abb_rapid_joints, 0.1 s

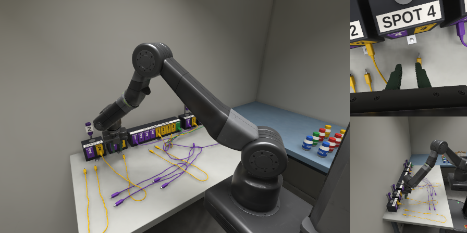R joints -36 61 66 -11 45 51, 640 311 64, 20 -2 -98, -13 -99 0, 27. Torso joints 495. Base. Camera -173 452 585, 78 -48 -40, -53 -85 -2
MoveAbsJ [-36.5,60.8,66.1,-11.4,45.0,51.4], vmax, fine, tool0;
g_MoveTo 26.7;
Set_torso [495.4];
Set_base [0.0,0.0,0.0];

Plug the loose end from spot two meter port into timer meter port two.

MoveAbsJ [-35.5,60.0,69.6,-12.2,42.9,53.3], vmax, fine, tool0;
